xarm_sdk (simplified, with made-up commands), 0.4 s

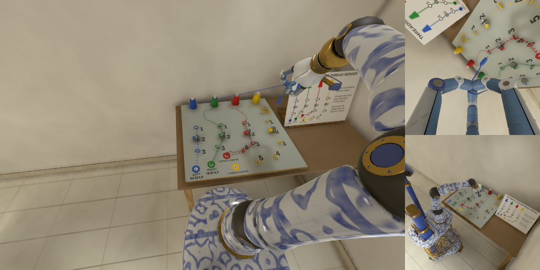R 474 -242 1133, 56 -5 -82, -26 94 -23, 0, tips 0 -7 133, 5 4 134, -7 4 133. Base. Head -6 51. Camera 15 143 1455, 62 -7 -78, -11 -99 0
arm.set_servo_cartesian([473.5, -242.3, 1133.2, -164.1, 31.0, -156.3])
arm.set_gripper_position(0)
arm.move_thumb(0.0, -6.8, 133.4)
arm.move_index(5.5, 3.8, 134.1)
arm.move_middle(-7.5, 4.2, 133.4)
base.move(0.0, 0.0, 0.0)
head.move(-6.5, 51.4)

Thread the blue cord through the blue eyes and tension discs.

arm.set_servo_cartesian([473.2, -242.5, 1133.5, -164.1, 31.0, -156.3])
arm.move_thumb(0.0, -3.5, 130.9)
arm.move_index(0.3, 0.1, 130.2)
arm.move_middle(-3.1, 1.9, 130.0)
head.move(-6.4, 51.4)
